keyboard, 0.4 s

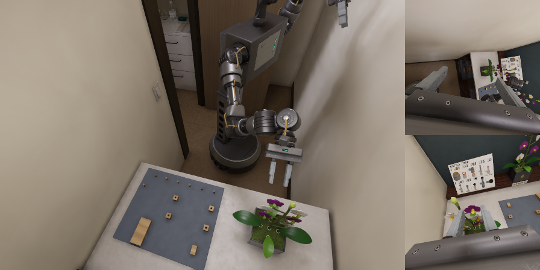R 217 620 262, -21 55 -81, -96 1 26, 36. L 530 364 800, 17 77 -62, -58 -43 -69, 110. Base. Camera 1096, -5 80 60, 100 6 0

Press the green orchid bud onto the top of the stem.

R> a53 f52 w43 q1
